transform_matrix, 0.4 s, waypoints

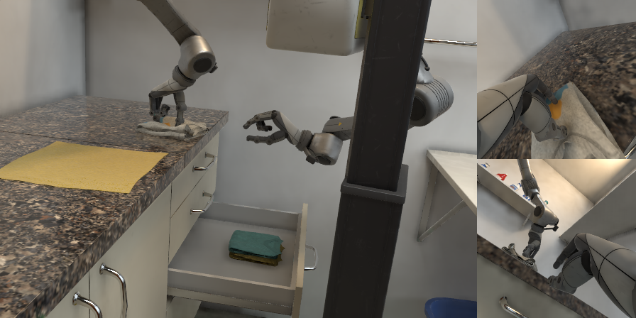R 269 -304 422, 92 18 -34, 33 7 94, 8, tips 16 33 134, 17 68 135, 7 47 80, -11 44 71. L 479 -193 435, -1 -8 -100, -99 11 0, 33, tips 13 -17 134, 17 -85 135, 7 -47 80, -11 -44 71. Base. Camera -152 1000 742, 31 -91 -28, -93 -35 8
right matrix: -0.198 0.334 0.922 0.269 0.980 0.070 0.185 -0.304 -0.002 0.940 -0.342 0.422; gripper: 0.008; thumb: 0.016 0.033 0.134; index: 0.017 0.068 0.135; middle: 0.007 0.047 0.080; ring: -0.011 0.044 0.071
left matrix: -0.111 -0.994 -0.011 0.479 -0.991 0.112 -0.079 -0.193 0.080 0.002 -0.997 0.435; gripper: 0.033; thumb: 0.013 -0.017 0.134; index: 0.017 -0.085 0.135; middle: 0.007 -0.047 0.080; ring: -0.011 -0.044 0.071
base: 0.000 0.000 0.000

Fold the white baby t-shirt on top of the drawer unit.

right matrix: -0.198 0.334 0.921 0.269 0.980 0.070 0.185 -0.304 -0.002 0.940 -0.342 0.422; index: 0.017 0.069 0.135
left matrix: 0.028 -1.000 0.003 0.463 -0.997 -0.029 -0.075 -0.199 0.075 0.000 -0.997 0.433; gripper: 0.034; thumb: 0.013 -0.015 0.134; index: 0.016 -0.085 0.136; middle: 0.007 -0.048 0.080; ring: -0.011 -0.044 0.072
